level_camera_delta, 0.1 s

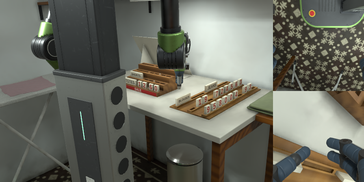R 193 446 1362, 4 91 42, 15 -42 90, 25, tips 0 -21 145, 12 21 146, -12 21 146. L -242 625 1242, 2 100 2, -66 3 -75, 126, tips 0 75 145, 12 -74 147, -12 -74 147. Base. Camera 1398, -2 33 94, 100 7 0

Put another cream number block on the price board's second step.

R534499469497477495500t500501500i500500500m500500500
